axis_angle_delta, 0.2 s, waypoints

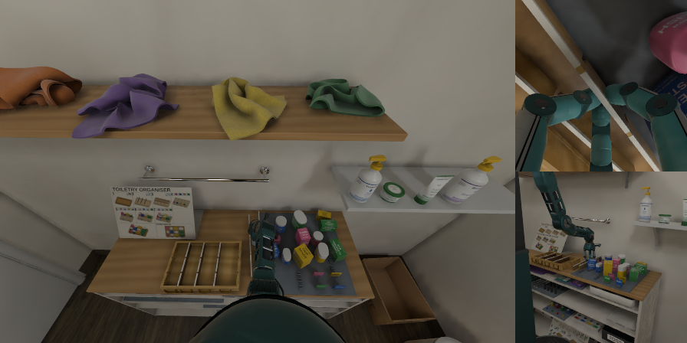R 519 62 41, 0 -4 -100, -80 -60 2, 2, tips 0 -8 150, 11 6 153, -6 3 152. Base. Head 8 44. Camera 111 11 943, 71 10 -69, 14 -99 0

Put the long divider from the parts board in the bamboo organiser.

position: 0.0 0.0 0.0; gripper: 1.5; thumb: 0.0 1.7 -1.1; index: -2.8 -1.6 -2.1; middle: 2.3 -1.4 -1.9
